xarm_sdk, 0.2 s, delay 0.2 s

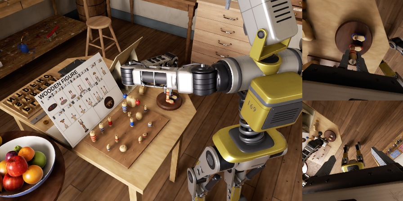R 392 -94 546, 0 0 -100, 0 -100 0, 110. L 411 208 91, 0 0 -100, -73 -68 0, 21. Base. Camera -551 577 983, 70 -20 -68, -27 -96 0
right.set_servo_cartesian([392.5, -94.0, 545.6, -180.0, 0.0, 0.0])
right.set_gripper_position(850)
left.set_servo_cartesian([410.7, 208.5, 91.3, 179.8, -0.1, -47.2])
left.set_gripper_position(164)
base.move(0.0, 0.0, 0.0)

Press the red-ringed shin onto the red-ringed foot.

right.set_servo_cartesian([392.4, -93.9, 545.7, -180.0, 0.0, -0.1])
left.set_servo_cartesian([410.9, 208.4, 83.0, 179.9, -0.2, -47.2])
left.set_gripper_position(2)
base.move(-0.2, 0.0, 0.0)
